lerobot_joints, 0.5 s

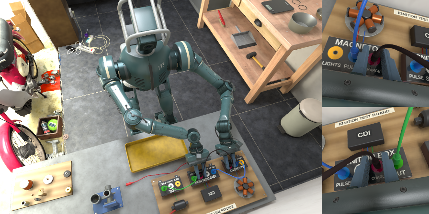R joints 84 -12 -92 51 -145 66 76, 665 112 48, 79 0 -61, 1 -100 1, 24. L joints 54 43 -48 92 -147 62 39, 662 274 46, 79 0 -61, 0 -100 0, 24. Torso joints 253. Base. Camera 806 -147 1050, -49 15 -86, 28 96 1
{"right_j1.pos": 83.8, "right_j2.pos": -11.9, "right_j3.pos": -92.3, "right_j4.pos": 51.1, "right_j5.pos": -145.0, "right_j6.pos": 66.0, "right_j7.pos": 76.2, "right_grip.pos": 22, "left_j1.pos": 54.0, "left_j2.pos": 43.2, "left_j3.pos": -47.8, "left_j4.pos": 91.8, "left_j5.pos": -147.0, "left_j6.pos": 62.1, "left_j7.pos": 39.4, "left_grip.pos": 22, "t1.pos": 252.7, "forward.pos": 0.0, "left.pos": 0.0, "turn_left.pos": 0.0}

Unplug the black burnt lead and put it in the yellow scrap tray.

{"right_j1.pos": 83.7, "right_j2.pos": -12.2, "right_j3.pos": -92.3, "right_j4.pos": 50.1, "right_j5.pos": -145.0, "right_j6.pos": 65.4, "right_j7.pos": 75.9, "right_grip.pos": 0, "left_j1.pos": 54.0, "left_j2.pos": 42.8, "left_j3.pos": -47.9, "left_j4.pos": 91.1, "left_j5.pos": -147.2, "left_j6.pos": 61.7, "left_j7.pos": 39.2, "left_grip.pos": 0, "t1.pos": 252.7, "forward.pos": -0.1, "left.pos": 0.0, "turn_left.pos": 0.0}
